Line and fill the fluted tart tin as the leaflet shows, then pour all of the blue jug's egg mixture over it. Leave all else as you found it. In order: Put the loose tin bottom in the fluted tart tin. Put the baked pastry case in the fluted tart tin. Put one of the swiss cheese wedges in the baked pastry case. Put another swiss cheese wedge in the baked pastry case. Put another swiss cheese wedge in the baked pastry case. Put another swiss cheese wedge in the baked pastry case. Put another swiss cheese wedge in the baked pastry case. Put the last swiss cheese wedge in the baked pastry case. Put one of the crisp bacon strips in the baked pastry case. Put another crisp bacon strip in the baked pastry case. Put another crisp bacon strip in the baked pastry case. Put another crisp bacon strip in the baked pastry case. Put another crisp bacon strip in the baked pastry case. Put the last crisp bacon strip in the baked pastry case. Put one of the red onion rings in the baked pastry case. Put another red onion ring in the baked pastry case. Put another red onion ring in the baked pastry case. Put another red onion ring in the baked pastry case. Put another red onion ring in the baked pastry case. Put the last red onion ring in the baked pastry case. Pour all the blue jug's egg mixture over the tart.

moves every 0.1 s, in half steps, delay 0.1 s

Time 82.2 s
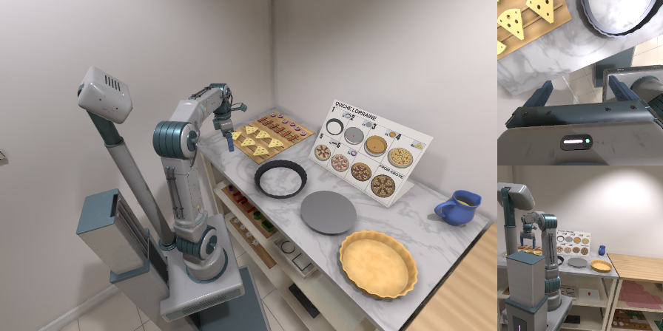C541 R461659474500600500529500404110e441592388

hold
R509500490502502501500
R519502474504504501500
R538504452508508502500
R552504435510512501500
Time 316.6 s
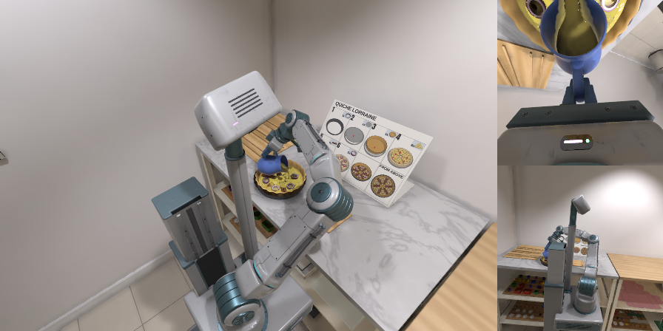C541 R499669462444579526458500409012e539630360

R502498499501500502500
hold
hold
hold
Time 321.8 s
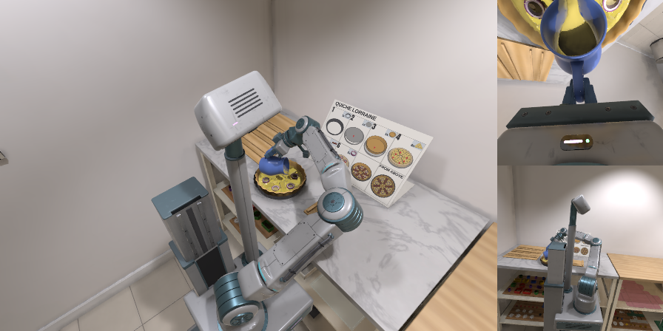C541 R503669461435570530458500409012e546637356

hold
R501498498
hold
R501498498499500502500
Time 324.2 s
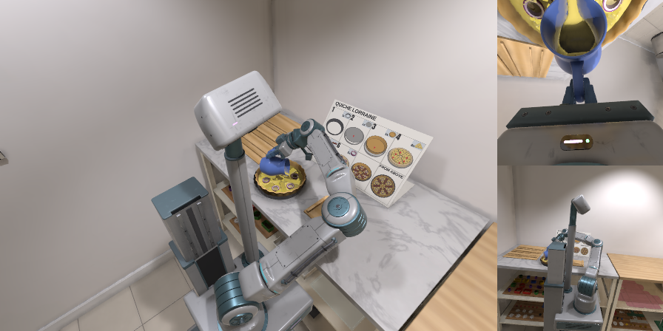C541 R504669460431565532458500409012e548640354

hold
hold
hold
hold
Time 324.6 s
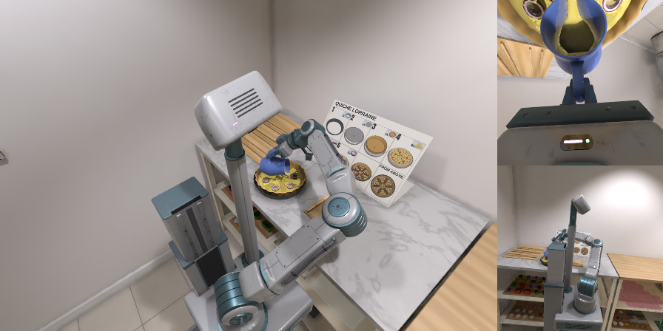C541 R504669460430565532458500409012e549640354

R501498498502500501500
R502498499
R502498499501500502500
hold
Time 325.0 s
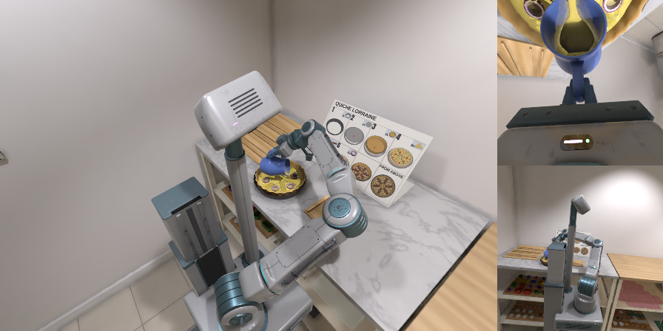C541 R505668460430564532458500409012e549640353

R501498498
hold
R502498499501500502500
hold
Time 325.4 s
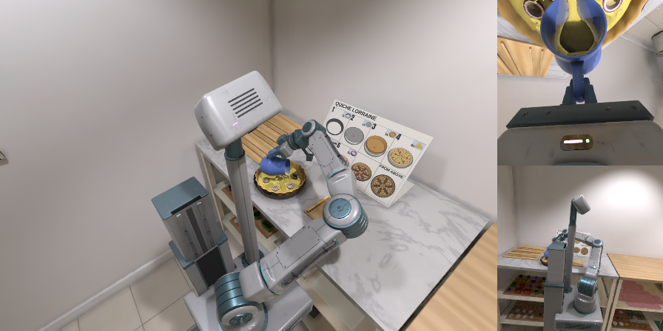C541 R505668459430563532458500409012e549641353

R502498499
hold
R501498498501500502500
hold
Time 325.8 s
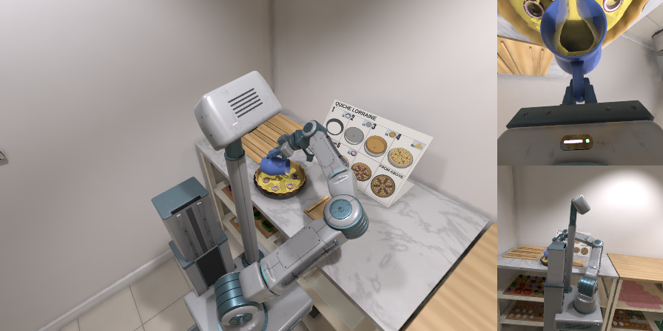C541 R505668459429562533458500409012e550641353

R502498499
hold
R501498498499500502500
R502498499501500502500
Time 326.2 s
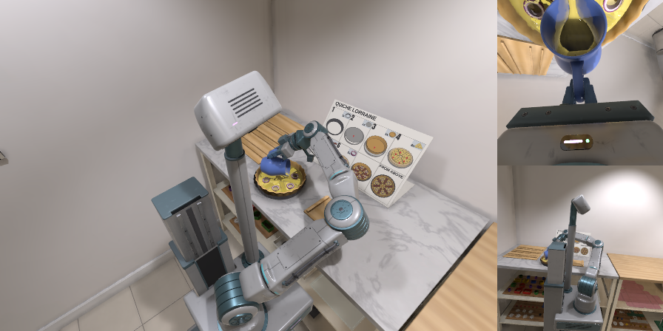C541 R506668459428561533458500409012e550642353

hold
R502498499
R501498498499500502500
hold
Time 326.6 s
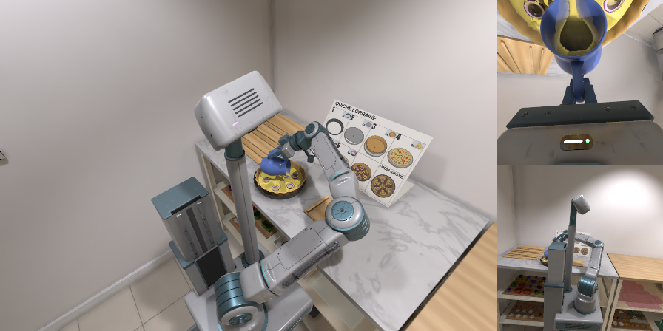C541 R506668459428561533458500409012e551642352

R501498498501500502500
R501498498
R503498497501500502500
hold
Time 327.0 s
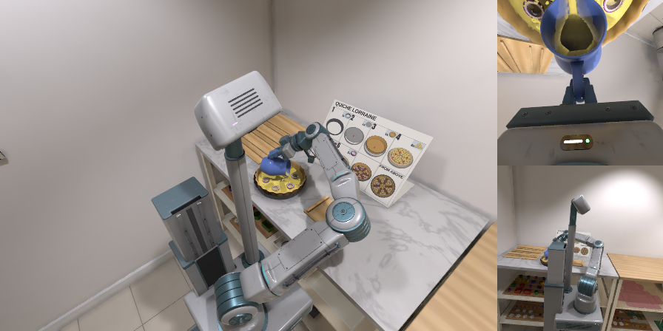C541 R506668459427559534458500409012e551643352

hold
hold
R501500498501500502500
hold
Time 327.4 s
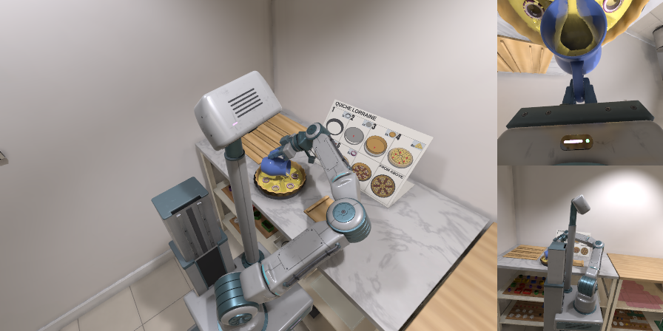C541 R507668459427559534458500409012e551643352

R502498499
hold
R501498498501500502500
hold
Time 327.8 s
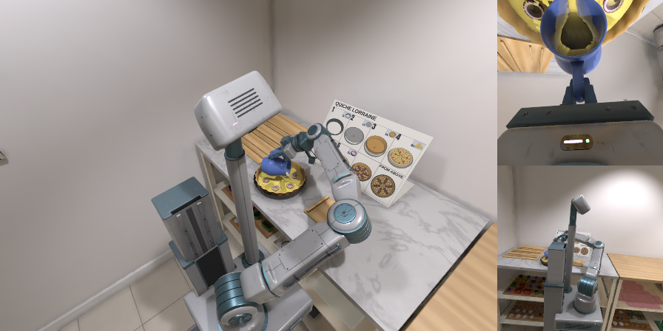C541 R507668459426558534458500409012e552644351

R502498499
Re503510503
R502498499501500502500
hold
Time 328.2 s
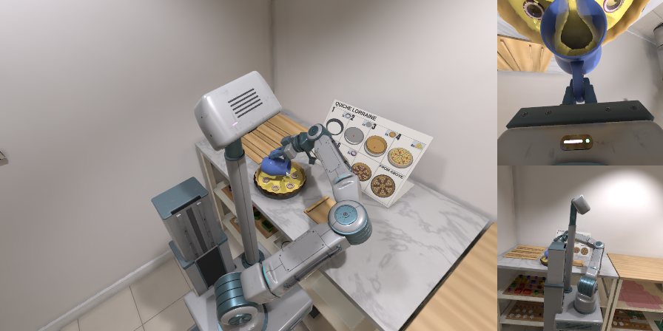C541 R507668458425557534458500409012e552645351

hold
hold
R501500498499500502500
R502500499
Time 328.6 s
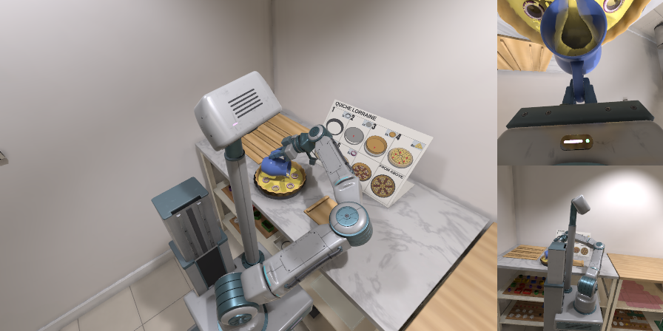C541 R507668458425556535458500409012e553647351

R502498499501500502500
hold
R501496498501500502500
R502498499
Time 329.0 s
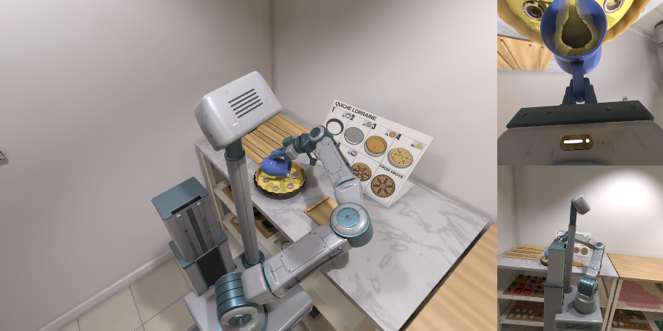C541 R508668458424555535458500409012e554647350

R502498499
R502498499501500502500
R501496498
hold
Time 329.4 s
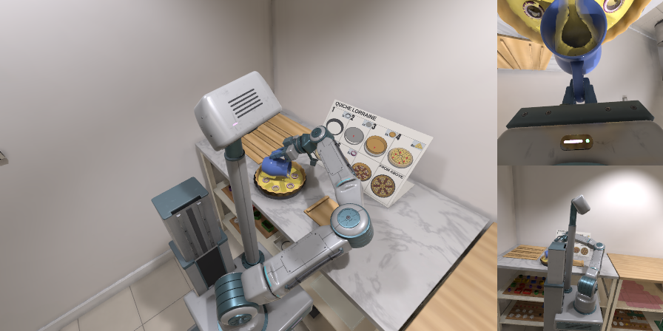C541 R508668458423553535458500409012e554648350

R501496498
R502498499501500502500
hold
R502498499
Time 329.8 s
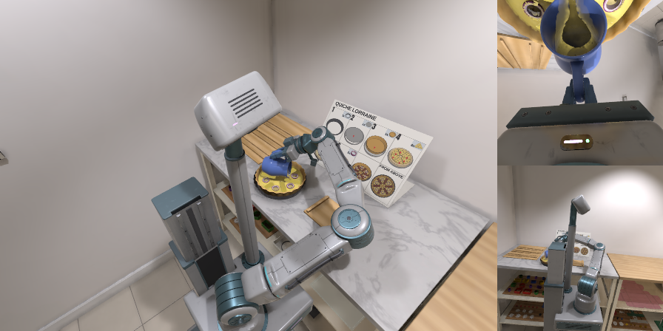C541 R509668458423552536458500409012e554648350

R501496498
R502496499501500502500
R502498499
R502498499
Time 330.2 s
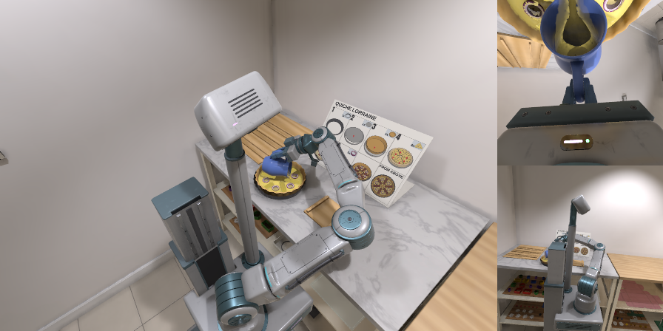C541 R509668458422551536458500409012e555649350

R501498498501500502500
R501498498
R502498499
R501496498499500502500
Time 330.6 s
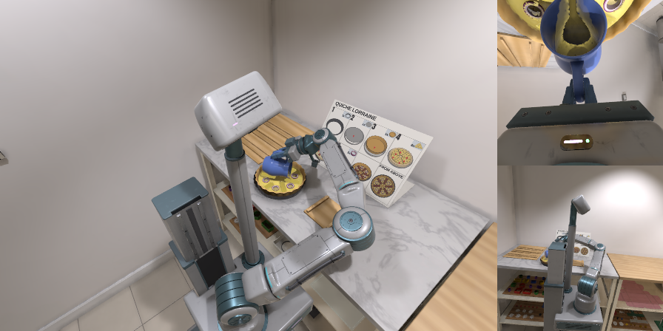C541 R510668457421550536458500409012e555650349

R501496498501500502500
hold
R502498499501500502500
hold
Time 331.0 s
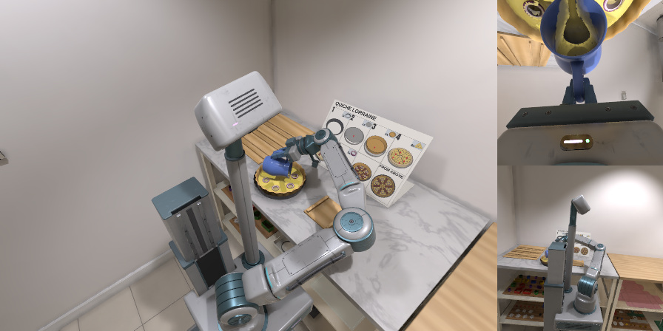C541 R510667457421549537458500409012e555650349

R502496499501500502500
hold
R502496499501500502500
hold
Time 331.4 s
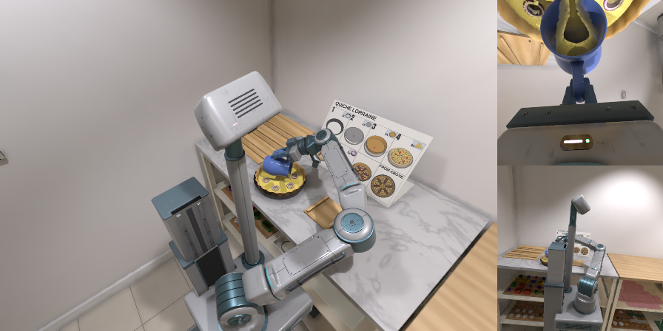C541 R510667457420548537458500409012e556651349

R502498499501500502500
R501498496501500502500
R501496496
R502496499501500502500
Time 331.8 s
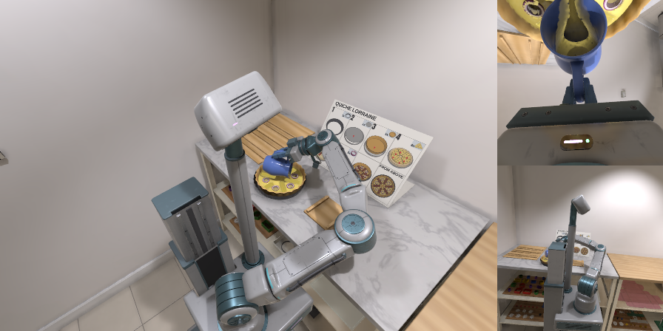C541 R511667457420546537458500409012e556652348

hold
R502498499501498504500
hold
R502498499501500502500
